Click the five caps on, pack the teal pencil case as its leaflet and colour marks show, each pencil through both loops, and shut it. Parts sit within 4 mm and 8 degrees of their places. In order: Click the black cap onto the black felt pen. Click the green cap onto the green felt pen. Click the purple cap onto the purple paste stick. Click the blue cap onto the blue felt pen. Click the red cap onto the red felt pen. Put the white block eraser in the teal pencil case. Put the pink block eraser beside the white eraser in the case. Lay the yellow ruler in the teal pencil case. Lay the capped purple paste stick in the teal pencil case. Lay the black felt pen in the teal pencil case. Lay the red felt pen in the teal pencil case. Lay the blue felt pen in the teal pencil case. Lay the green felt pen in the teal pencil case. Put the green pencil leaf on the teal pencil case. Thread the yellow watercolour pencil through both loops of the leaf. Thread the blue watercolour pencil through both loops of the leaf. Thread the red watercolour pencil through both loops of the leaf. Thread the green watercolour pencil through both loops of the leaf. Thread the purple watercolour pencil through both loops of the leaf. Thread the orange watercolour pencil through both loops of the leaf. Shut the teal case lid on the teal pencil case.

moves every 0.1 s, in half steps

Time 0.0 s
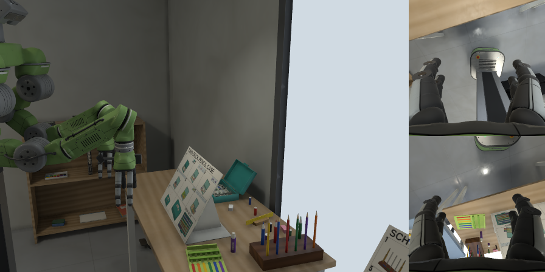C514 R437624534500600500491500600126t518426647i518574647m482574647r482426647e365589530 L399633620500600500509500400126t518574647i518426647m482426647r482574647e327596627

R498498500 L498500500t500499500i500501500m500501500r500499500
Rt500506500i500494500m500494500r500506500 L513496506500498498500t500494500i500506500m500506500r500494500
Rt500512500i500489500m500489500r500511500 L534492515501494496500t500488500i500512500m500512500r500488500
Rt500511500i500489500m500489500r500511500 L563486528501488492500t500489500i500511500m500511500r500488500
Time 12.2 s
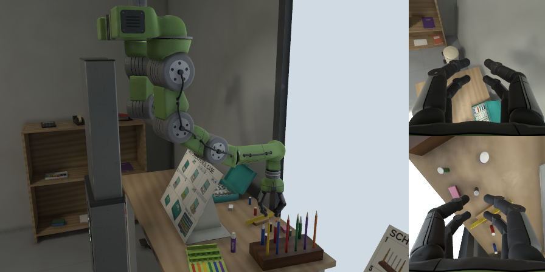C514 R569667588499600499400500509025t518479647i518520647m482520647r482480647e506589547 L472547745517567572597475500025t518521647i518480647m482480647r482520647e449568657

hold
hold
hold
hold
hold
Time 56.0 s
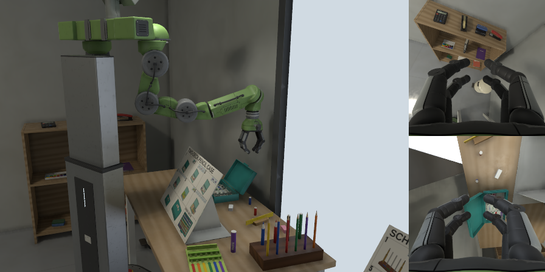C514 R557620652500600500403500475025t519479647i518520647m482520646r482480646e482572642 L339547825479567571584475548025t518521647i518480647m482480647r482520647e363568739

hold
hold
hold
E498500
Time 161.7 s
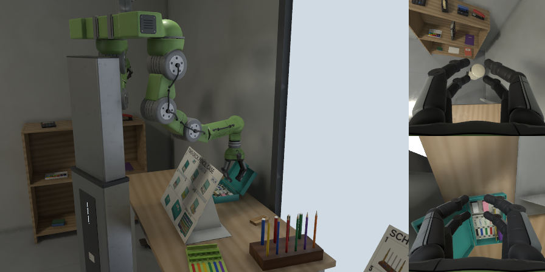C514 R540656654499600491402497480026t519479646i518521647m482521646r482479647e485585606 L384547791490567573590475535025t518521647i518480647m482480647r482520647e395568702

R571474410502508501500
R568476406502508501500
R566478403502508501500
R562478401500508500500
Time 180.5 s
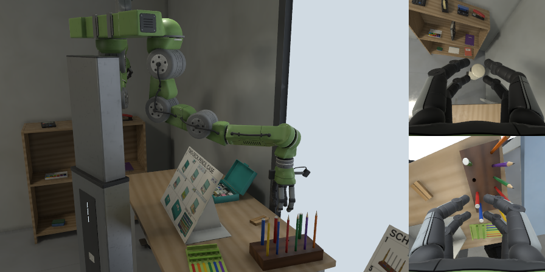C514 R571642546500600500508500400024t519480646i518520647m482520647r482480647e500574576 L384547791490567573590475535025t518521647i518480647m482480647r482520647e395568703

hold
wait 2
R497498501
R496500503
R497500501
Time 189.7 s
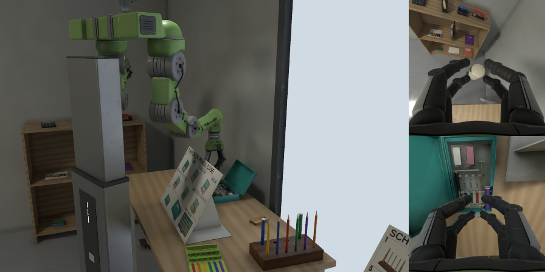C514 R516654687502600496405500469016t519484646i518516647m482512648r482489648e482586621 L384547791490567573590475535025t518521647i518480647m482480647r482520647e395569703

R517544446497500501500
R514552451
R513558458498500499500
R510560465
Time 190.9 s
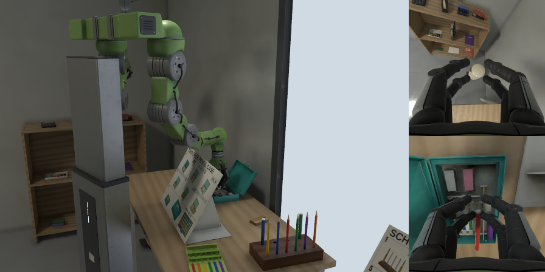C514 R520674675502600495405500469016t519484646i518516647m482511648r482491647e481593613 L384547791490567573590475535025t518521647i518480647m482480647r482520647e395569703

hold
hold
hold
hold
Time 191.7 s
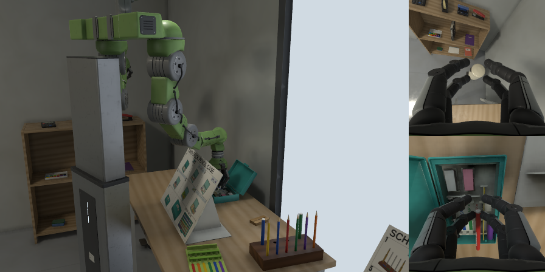C514 R520674675502600495405500469016t519484646i518516647m482511648r482491647e481593613 L384547791490567573590475535025t518521647i518480647m482480647r482520647e395569703

hold
hold
hold
hold
hold
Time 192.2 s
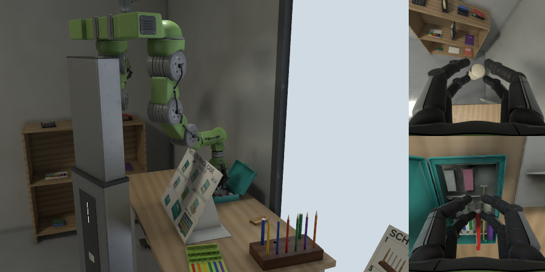C514 R520674675502600495405500469016t519484646i518516647m482511648r482491647e481593613 L384547791490567573590475535025t518521647i518480647m482480647r482520647e395569703

hold
hold
hold
hold
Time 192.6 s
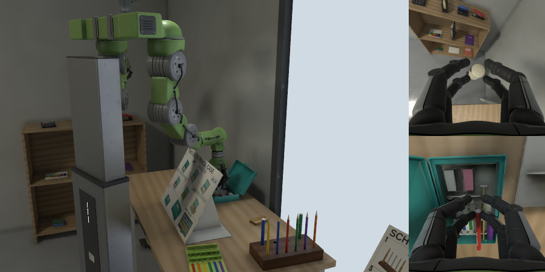C514 R520674675502600495405500469016t519484646i518516647m482511648r482491647e481593613 L384547791490567573590475535025t518521647i518480647m482480647r482520647e395569703

hold
hold
hold
hold
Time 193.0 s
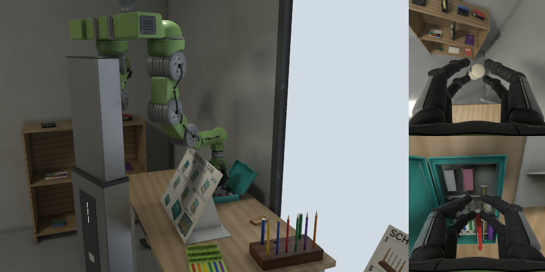C514 R520674675502600495405500469016t519484646i518516647m482511648r482491647e481593613 L384547791490567573590475535025t518521647i518480647m482480647r482520647e395569703

hold
hold
hold
hold
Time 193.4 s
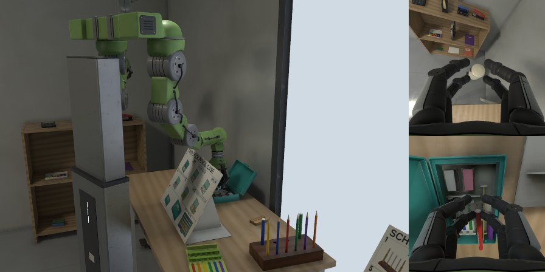C514 R520674675502600495405500469016t519484646i518516647m482511648r482491647e481593613 L384547791490567573590475535025t518521647i518480647m482480647r482520647e395569703

hold
hold
hold
hold
hold
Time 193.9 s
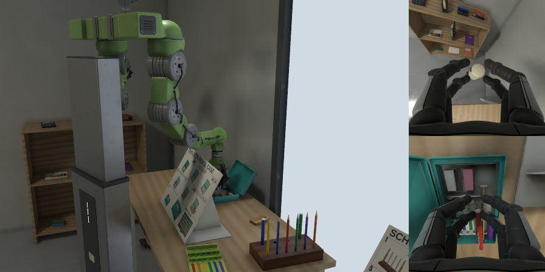C514 R520674675502600495405500469016t519484646i518516647m482511648r482491647e481593613 L384547791490567573590475535025t518521647i518480647m482480647r482520647e395569703

hold
hold
hold
hold
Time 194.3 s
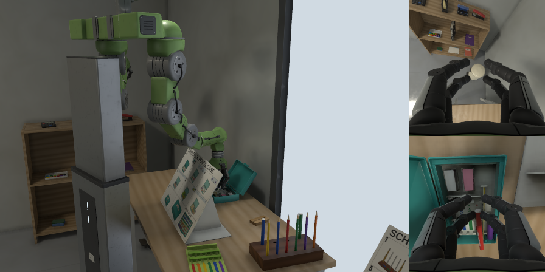C514 R520674675502600495405500469016t519484646i518516647m482511648r482491647e481593613 L384547791490567573590475535025t518521647i518480647m482480647r482520647e395569703

hold
hold
hold
hold
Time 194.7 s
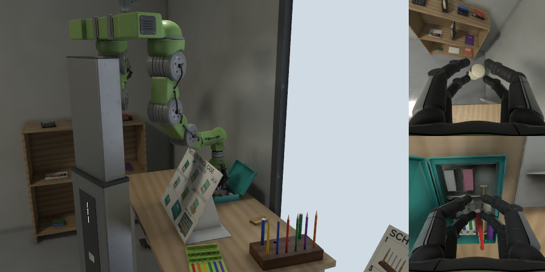C514 R520674675502600495405500469016t519484646i518516647m482511648r482491647e481593613 L384547791490567573590475535025t518521647i518480647m482480647r482520647e395569703

hold
hold
hold
hold
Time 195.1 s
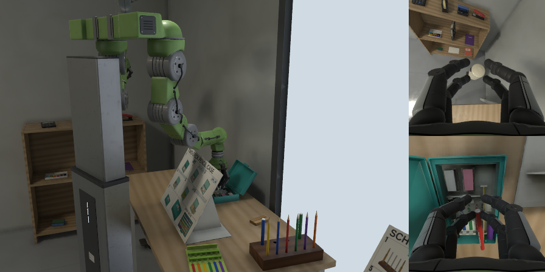C514 R520674675502600495405500469016t519484646i518516647m482511648r482491647e481593613 L384547791490567573590475535025t518521647i518480647m482480647r482520647e395569703

hold
hold
hold
hold
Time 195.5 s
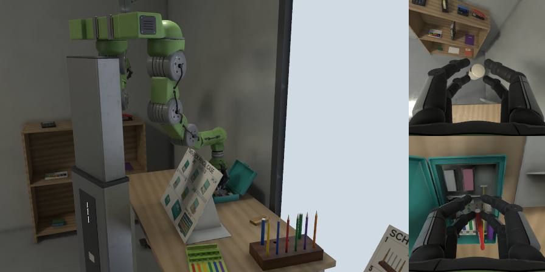C514 R520674675502600495405500469016t519484646i518516647m482511648r482491647e481593613 L384547791490567573590475535025t518521647i518480647m482480647r482520647e395569703

hold
hold
hold
hold
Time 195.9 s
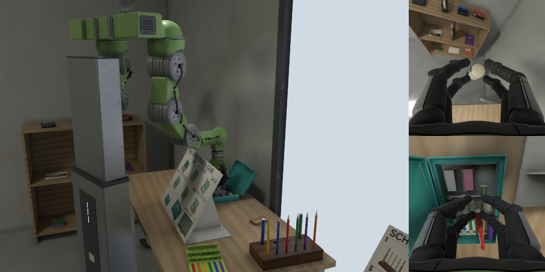C514 R520674675502600495405500469016t519484646i518516647m482511648r482491647e481593613 L384547791490567573590475535025t518521647i518480647m482480647r482520647e395569703

hold
hold
hold
hold
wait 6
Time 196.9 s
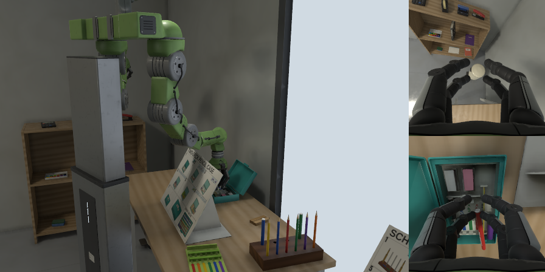C514 R520674675502600495405500469016t519484646i518516647m482511648r482491647e481593613 L384547791490567573590475535025t518521647i518480647m482480647r482520647e395569703

hold
hold
hold
hold
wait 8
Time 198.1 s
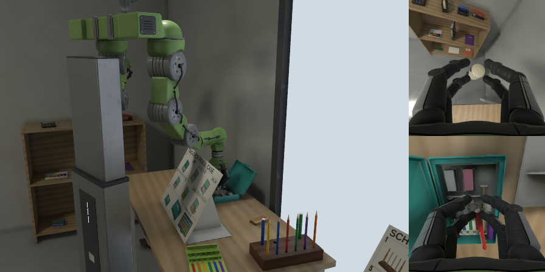C514 R520674675502600495405500469016t519484646i518516647m482511648r482491647e481593613 L384547791490567573590475535025t518521647i518480647m482480647r482520647e395569703

hold
hold
hold
hold
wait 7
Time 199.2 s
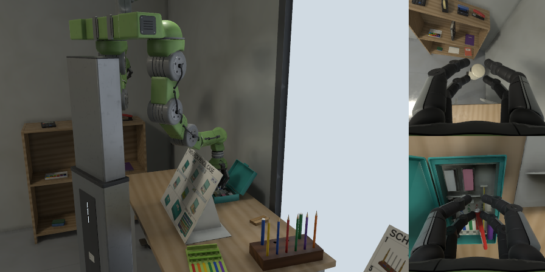C514 R520674675502600495405500469016t519484646i518516647m482511648r482491647e481593613 L384547791490567573590475535025t518521647i518480647m482480647r482520647e395569703

hold
hold
hold
hold
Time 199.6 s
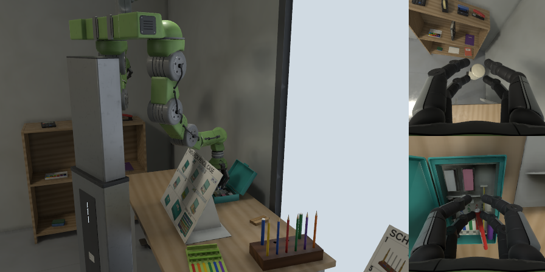C514 R520674675502600495405500469016t519484646i518516647m482511648r482491647e481593613 L384547791490567573590475535025t518521647i518480647m482480647r482520647e395569703

hold
hold
hold
hold
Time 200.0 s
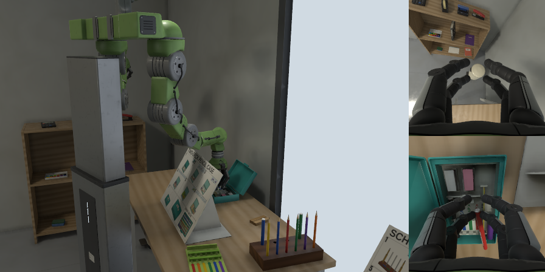C514 R520674675502600495405500469016t519484646i518516647m482511648r482491647e481593613 L384547791490567573590475535025t518521647i518480647m482480647r482520647e395569703

hold
R502500492504504500500
R504502486510508502500
R506504478514512502500
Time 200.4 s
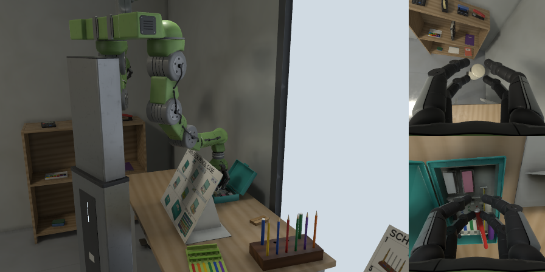C514 R520674674501600499404500473016t519484646i518516647m482511648r482491647e480594611 L384547791490567573590475535025t518521647i518480647m482480647r482520647e395569703

R508502477513512501500
R507502481501508498500
R503502488489502495500
R499504497485500495500
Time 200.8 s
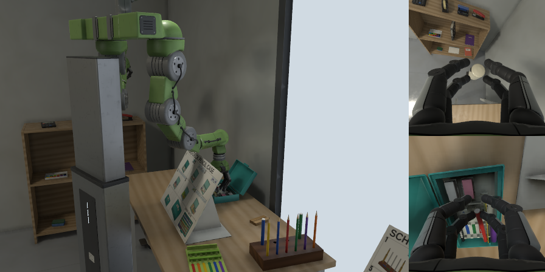C514 R522675670502600498403502477016t519484646i518516647m482511648r482490647e479594608 L384547791490567573590475535025t518521647i518480647m482480647r482520647e395569703

R497506505488500497500
R498506508
R497502505
hold
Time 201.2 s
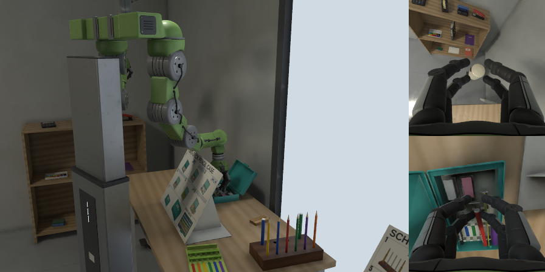C514 R521676672503600494403502477016t519484646i518516647m482512648r482490648e480594612 L384547792490567573590475535025t518521647i518480647m482480647r482520647e395569703

hold
hold
hold
hold
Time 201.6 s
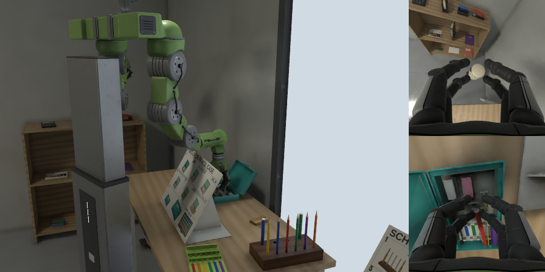C514 R521676672503600494403502477016t519484646i518516647m482513649r482489648e480594612 L384547791490567573590475535025t518521647i518480647m482480647r482520647e395569703

hold
hold
R500500500
hold
hold
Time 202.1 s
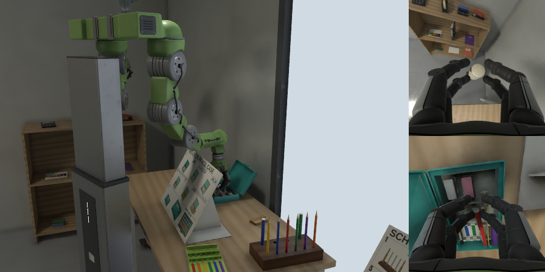C514 R521676672503600494403502477016t519484646i518516647m482513649r482489648e480594612 L384547791490567573590475535025t518521647i518480647m482480647r482520647e395569703

hold
Rm500503500r500495500
Rm500505500r500496499
Rr500496499
Rm500502500r500497500
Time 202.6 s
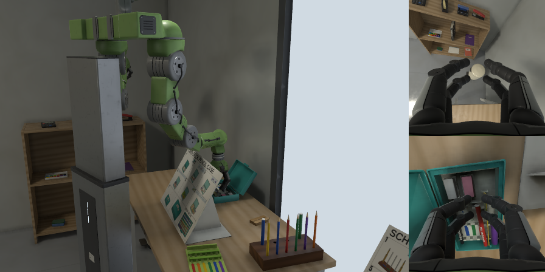C514 R521676672503600494403502477016t519484646i518516647m482516649r482485647e480594612 L384547791490567573590475535025t518521647i518480647m482480647r482520647e395569703

Rm500500499r500498500
hold
Rm500500499
Rm500500499
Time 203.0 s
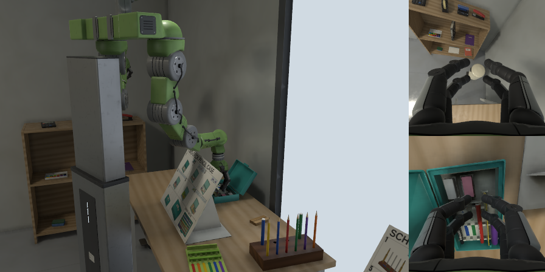C514 R521676672503600494403502477016t519484646i518516647m482516647r482484647e480594612 L384547791490567573590475535025t518521647i518480647m482480647r482520647e395569703

hold
hold
R499476497t500496501i500504500m500504500r500496500
R503450493500502500500
R517434477500510500500t500497500
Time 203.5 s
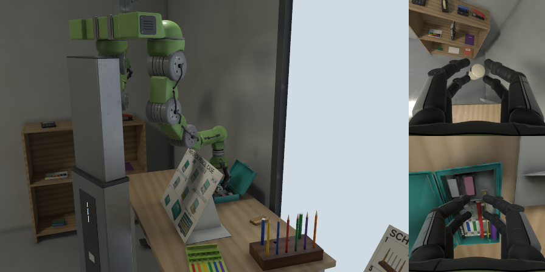C514 R522670672503600494402502478022t519480647i518519647m482519647r482481647e480593611 L384547791490567573590475535025t518521647i518480647m482480647r482520647e395569703

R532432455500520500500
R547432438500528500500
R555434426500532500500
R558440419500532500500
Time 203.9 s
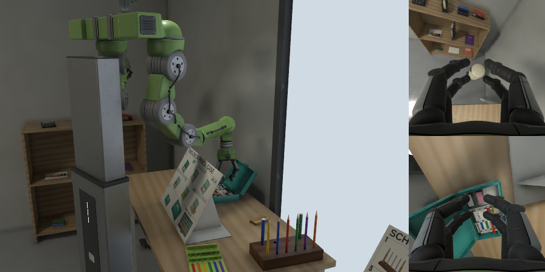C514 R531656659503600495400502497024t519480647i518520647m482520647r482480647e479591605 L384547791490567573590475535025t518521647i518480647m482480647r482520647e395569703

R559444417500530500500
R558450415500530500500
R556454409500530500500
R551458405500528500500
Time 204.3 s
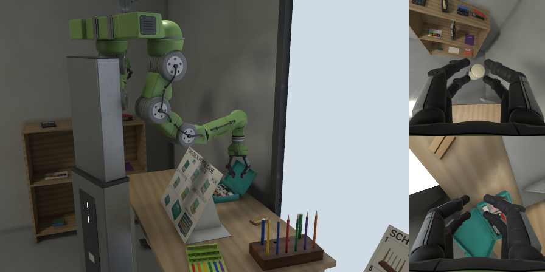C514 R543646642502600496402502518024t519480647i518520647m482520647r482480647e480589600 L384547791490567573590475535025t518521647i518480647m482480647r482520647e395569703

R549460401500528500500
R546466398498528499500
R542470396498526499500
R535476393500526500500
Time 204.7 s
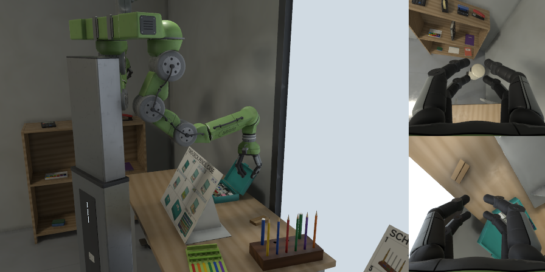C514 R552639622501600496407502536024t519480647i518520647m482520647r482480647e480586596 L384547791490567573590475535025t518521647i518480647m482480647r482520647e395569703

R532478389500526500500
R526482388500526500500
R518488387498526499500
R512492384498526499500
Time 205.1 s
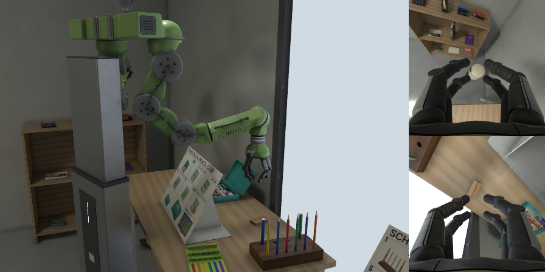C514 R557636600501600497415502552024t519480647i518520647m482520647r482480647e481585592 L384547791490567573590475535025t518521647i518480647m482480647r482520647e395569703

R509494383500528500500
R504496383500528500500
R497500384500528500500
R490504385498528499500
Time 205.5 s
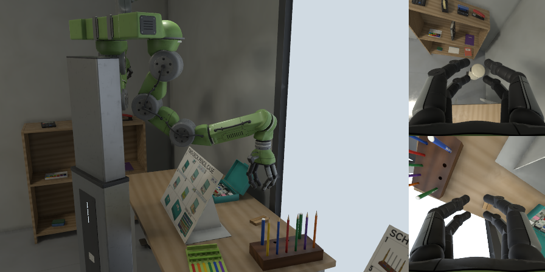C514 R557635577500600498426501568024t519480647i518520647m482520647r482480647e482585588 L384547791490567573590475535025t518521647i518480647m482480647r482520647e395569703

R486510385498530499500
R482514388501532498500
R478516388501534498500
R476520391500534500500
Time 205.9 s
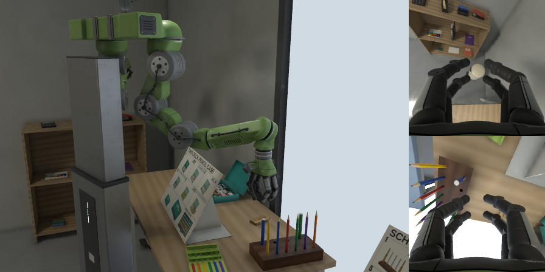C514 R554638555501600499443501582024t519480647i518520647m482520647r482480647e482586584 L384547791490567573590475535025t518521647i518480647m482480647r482520647e395569703

R475520402500532500500
R479518426500526500500
R486512449498518499500
R492506474498510499500
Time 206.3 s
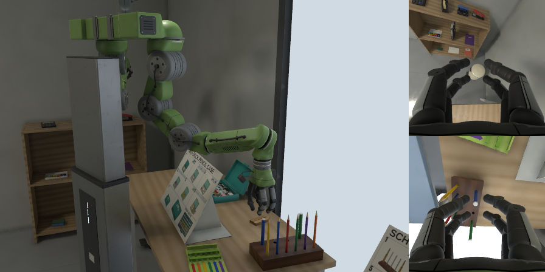C514 R551642541501600500457501591024t519480647i518520647m482520647r482480647e484587580 L384547791490567573590475535025t518521647i518480647m482480647r482520647e395569703

Re501478498
Re500478500
hold
hold
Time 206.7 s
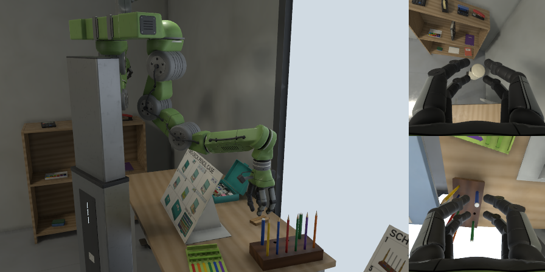C514 R550642541501600499458501591024t519480647i518520647m482520647r482480647e484586580 L384547791490567573590475535025t518521647i518480647m482480647r482520647e395569703

hold
hold
R495526496e498496499 Le499500502
R494550495501502503500
R493558497
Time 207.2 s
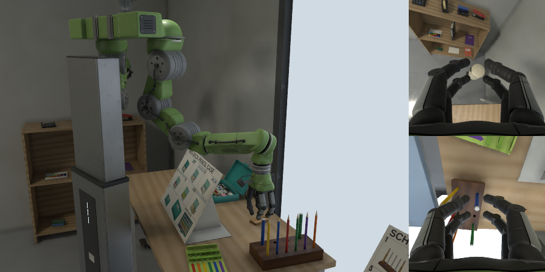C514 R550647540500600500459500591024t519480647i518520647m482520647r482480647e484586580 L384546791490567573590475535025t518521647i518480647m482480647r482520647e395569703

R496546498500500500500
R498528499
hold
hold
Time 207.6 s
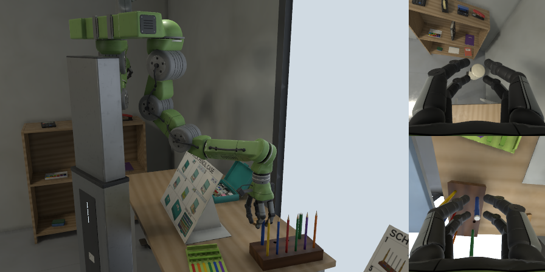C514 R550653540500600500459500591024t519480647i518520647m482520647r482480647e484588580 L384547791490567573590475535025t518521647i518480647m482480647r482520647e395569703

hold
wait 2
Rt500504500i500496500m500495500r500505500
Rm500496501r500504501
Rm500496501r500504501
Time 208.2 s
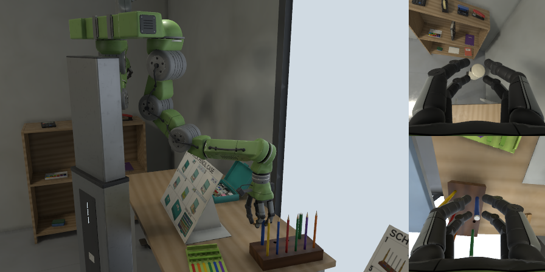C514 R550653540500600499459501591017t519483647i518517647m482517648r482483648e484588580 L384547791490567573590475535025t518521647i518480647m482480647r482520647e395569703

Rm500495500r500505500
Rm500494499r500506499
Rm500494499r500506499
Rm500495499r500506499
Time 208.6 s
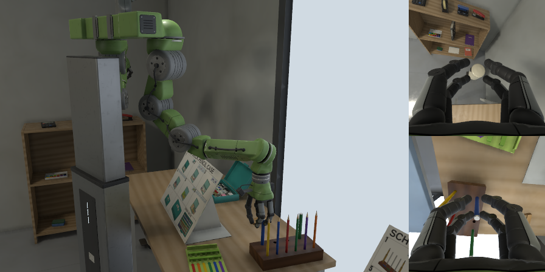C514 R550653540500600499459501591016t519484647i518516647m482512648r482488648e484588580 L384547791490567573590475535025t518521647i518480647m482480647r482520647e395569703

Rm500494499r500506499
Rm500493498r500507498
Rm500492498r500508497
Rm500491497r500509497
hold
R498496499
R498474499
R498448499
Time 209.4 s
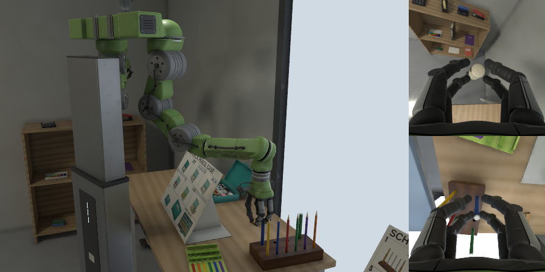C514 R550650540500600499459501591016t519484647i518516647m482512648r482488648e483587580 L384547791490567573590475535025t518521647i518480647m482480647r482520647e395569703

R501430503
R504428515500496500500
R513452548504482502500
R522484581507470503500
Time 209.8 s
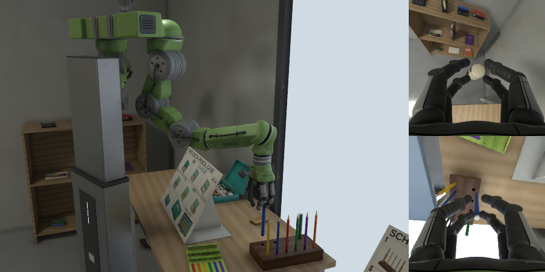C514 R551638547500600501452500587016t519484647i518516647m482512648r482488648e483583581 L384547791490567573590475535025t518521647i518480647m482480647r482520647e395569703

R526502600509464504500
R525504607510466502500
R521504610511466501500
R517502610513468500500
